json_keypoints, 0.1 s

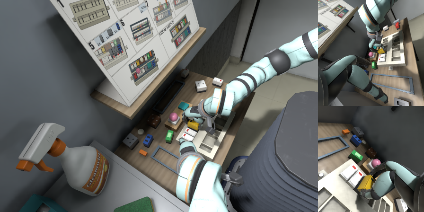R 427 80 67, -6 -3 -100, 100 1 -6, 40, tips 12 12 104, 17 64 105, 3 64 105. L 349 253 173, 0 0 -100, -71 71 0, 81, tips 13 10 103, 18 -89 104, 3 -90 105. Base. Camera 269 408 671, 43 -44 -79, -82 -56 -14
{"right": {"points": [434.1, 84.3, 186.7, 397.1, 80.1, 68.8, 456.6, 80.8, 65.2], "thumb": [12.5, 11.8, 104.0], "index": [17.1, 63.7, 105.1], "middle": [3.1, 64.1, 105.3]}, "left": {"points": [349.2, 253.5, 293.0, 313.6, 288.7, 172.9, 385.0, 217.7, 173.1], "thumb": [12.7, 10.3, 103.3], "index": [17.8, -89.0, 104.3], "middle": [3.4, -89.5, 105.3]}, "base": [0.0, 0.0, 0.000]}

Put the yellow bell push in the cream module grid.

{"right": {"points": [426.5, 98.4, 182.7, 403.4, 84.5, 63.7, 448.0, 84.9, 63.3], "thumb": [13.9, 33.6, 99.3], "index": [16.8, 50.2, 102.3], "middle": [3.3, 56.7, 103.4]}, "left": {"points": [349.5, 253.9, 292.8, 313.9, 289.1, 172.7, 385.2, 218.2, 172.9]}}
